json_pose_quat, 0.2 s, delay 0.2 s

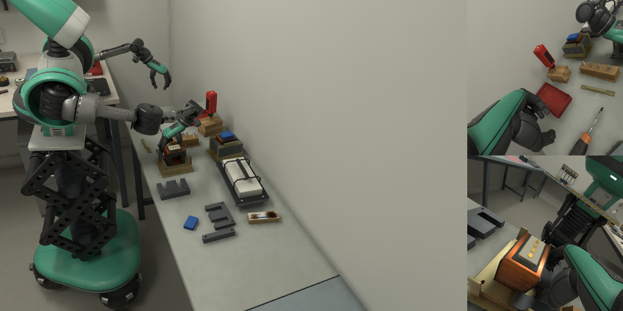R 412 -41 48, -5 -13 -99, -99 -13 7, 34, tips 12 23 124, 23 72 125, 6 73 125, -10 43 56, -22 42 51. L 407 321 193, 1 0 -100, -96 30 -1, 29, tips 15 -25 124, 21 -69 126, 4 -69 125, -12 -70 122, -28 -72 109. Base. Camera 261 -1344 1005, 26 76 -59, 96 -26 8
{"right": {"position": [0.412, -0.041, 0.048], "rotation": [0.064, 0.753, -0.655, 0.023], "gripper": 0.034, "thumb": [0.012, 0.023, 0.124], "index": [0.023, 0.072, 0.125], "middle": [0.006, 0.073, 0.125], "ring": [-0.010, 0.043, 0.056], "little": [-0.022, 0.042, 0.051]}, "left": {"position": [0.407, 0.321, 0.193], "rotation": [0.004, -0.593, 0.805, -0.003], "gripper": 0.029, "thumb": [0.015, -0.025, 0.124], "index": [0.021, -0.069, 0.126], "middle": [0.004, -0.069, 0.125], "ring": [-0.012, -0.070, 0.122], "little": [-0.028, -0.072, 0.109]}, "base": [0.000, 0.000, 0.000]}

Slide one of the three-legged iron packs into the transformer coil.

{"right": {"position": [0.413, -0.044, 0.049], "rotation": [0.066, 0.752, -0.655, 0.025], "gripper": 0.019, "thumb": [0.020, 0.051, 0.115], "index": [0.023, 0.058, 0.121], "middle": [0.006, 0.061, 0.121], "little": [-0.021, 0.041, 0.051]}, "left": {"position": [0.406, 0.320, 0.193], "rotation": [0.005, -0.593, 0.805, -0.002], "gripper": 0.030, "little": [-0.027, -0.072, 0.109]}}
